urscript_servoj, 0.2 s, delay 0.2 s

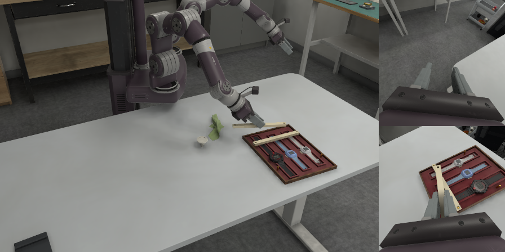R joints 48 -7 67 82 -95 -36 -125, 449 -418 91, 73 6 -68, 9 -100 0, 15. L joints 14 44 15 68 -116 -22 -81, 709 277 110, 71 -16 -69, -21 -98 1, 50. Torso joints 561. Base. Camera 185 -1604 869, -1 83 -56, 100 1 1
servoj([0.8341, -0.1181, 1.1725, 1.4367, -1.6655, -0.6282, -2.1852]) # right
rq_move(215) # right
servoj([0.2525, 0.7688, 0.2542, 1.1898, -2.0167, -0.3809, -1.4221]) # left
rq_move(120) # left
set_torso([0.561])
set_base([0.000, 0.000, 0.0000])

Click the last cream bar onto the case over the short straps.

servoj([0.8383, -0.1225, 1.1750, 1.4387, -1.6641, -0.6321, -2.1886]) # right
rq_move(255) # right
servoj([0.2527, 0.7631, 0.2570, 1.1929, -2.0132, -0.3797, -1.4257]) # left
set_base([0.017, 0.000, 0.0162])
